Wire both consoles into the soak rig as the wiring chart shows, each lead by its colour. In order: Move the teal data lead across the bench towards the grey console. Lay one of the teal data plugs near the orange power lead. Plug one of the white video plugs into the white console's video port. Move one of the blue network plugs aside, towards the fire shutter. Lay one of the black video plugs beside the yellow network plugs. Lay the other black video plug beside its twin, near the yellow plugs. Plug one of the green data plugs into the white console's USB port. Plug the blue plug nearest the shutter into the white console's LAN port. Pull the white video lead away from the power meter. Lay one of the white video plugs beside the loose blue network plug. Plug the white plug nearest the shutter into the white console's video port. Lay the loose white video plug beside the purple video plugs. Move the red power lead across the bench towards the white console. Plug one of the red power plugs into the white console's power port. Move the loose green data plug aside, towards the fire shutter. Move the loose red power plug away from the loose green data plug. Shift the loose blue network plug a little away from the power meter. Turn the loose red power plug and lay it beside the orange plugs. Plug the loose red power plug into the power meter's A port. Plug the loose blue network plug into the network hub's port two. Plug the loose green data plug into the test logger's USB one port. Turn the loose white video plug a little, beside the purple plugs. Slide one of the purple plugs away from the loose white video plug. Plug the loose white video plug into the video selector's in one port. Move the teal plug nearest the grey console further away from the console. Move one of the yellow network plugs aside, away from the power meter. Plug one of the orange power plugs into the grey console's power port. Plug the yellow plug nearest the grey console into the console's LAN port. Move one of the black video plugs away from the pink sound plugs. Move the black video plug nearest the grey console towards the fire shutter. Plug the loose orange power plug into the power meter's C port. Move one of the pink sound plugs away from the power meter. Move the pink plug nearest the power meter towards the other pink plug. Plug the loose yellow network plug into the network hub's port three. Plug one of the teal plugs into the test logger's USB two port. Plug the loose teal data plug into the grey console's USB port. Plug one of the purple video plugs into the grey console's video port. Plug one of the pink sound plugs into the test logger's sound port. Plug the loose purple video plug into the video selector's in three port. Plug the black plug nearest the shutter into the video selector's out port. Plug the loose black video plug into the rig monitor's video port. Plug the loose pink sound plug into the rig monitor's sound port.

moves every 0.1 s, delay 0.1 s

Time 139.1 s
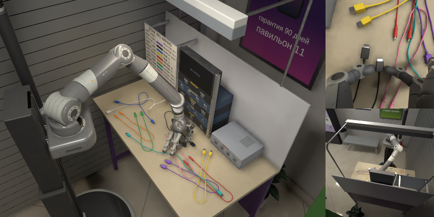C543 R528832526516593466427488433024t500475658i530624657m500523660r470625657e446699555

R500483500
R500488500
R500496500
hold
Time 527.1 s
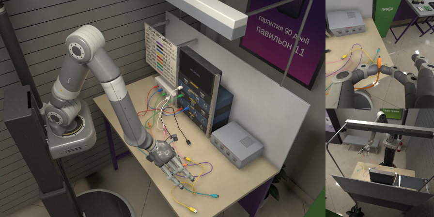C543 R517767439567574498512486402003t500485659i530595676m500511661r470594676e435626461

R503507460500518497500
R503506461499518497500
R503505464499516497500
R502505471499513497500
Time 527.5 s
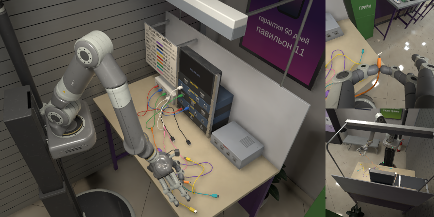C543 R519770421567572480485486402003t500485659i530595676m500511661r470594676e441630460

R501503477499511497500e513508505
R500501488
R500500498499502500500t500509494m500487492
Rt500508495m500488493
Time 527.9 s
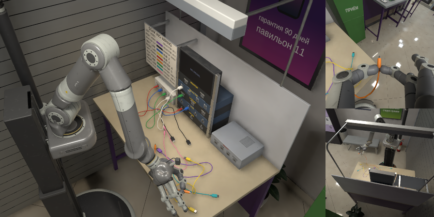C543 R519772413566569471473487405003t500485659i530595676m500511661r470594676e446633460

Rt500505497i500499501m500492496
Rm500493496
hold
R500500500
Ri500500499
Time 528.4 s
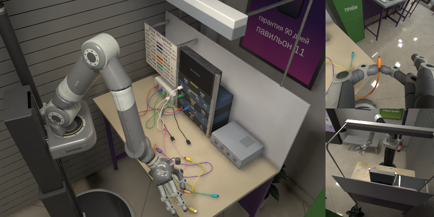C543 R519772413566569471472486405003t500485659i530594677m500511661r470594676e446633461

R503503504
R509508514
R515514524500499500500
R521519530500497500500
